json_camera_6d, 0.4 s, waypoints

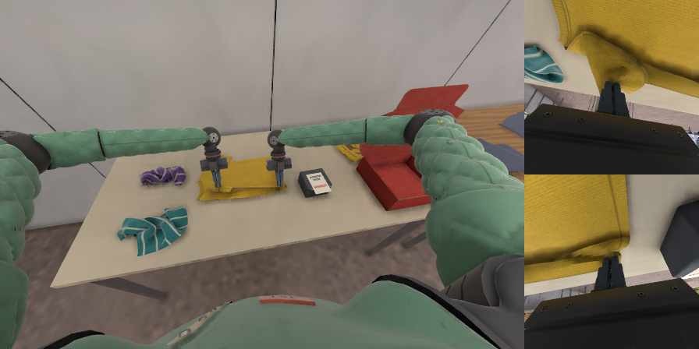R 86 42 838, 9 96 28, 99 -12 11, 3. L -198 45 786, 9 95 28, 99 -12 11, 3. Base. Head -9 49. Camera 715, 0 -65 -76
{"right": {"position": [0.086, 0.042, 0.838], "rotation": [-0.140, -0.269, 0.953, 0.986, -0.124, 0.110], "gripper": 0.003}, "left": {"position": [-0.198, 0.045, 0.786], "rotation": [-0.143, -0.269, 0.952, 0.986, -0.125, 0.113], "gripper": 0.003}, "base": [0.000, 0.000, 0.000], "head": [-0.152, 0.849]}

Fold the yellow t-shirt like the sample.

{"right": {"position": [0.088, 0.048, 0.829], "rotation": [-0.151, -0.428, 0.891, 0.986, -0.126, 0.106], "gripper": 0.003}, "left": {"position": [-0.193, 0.064, 0.764], "rotation": [-0.156, -0.432, 0.888, 0.986, -0.127, 0.111], "gripper": 0.004}, "base": [0.000, 0.000, 0.000], "head": [-0.151, 0.849]}
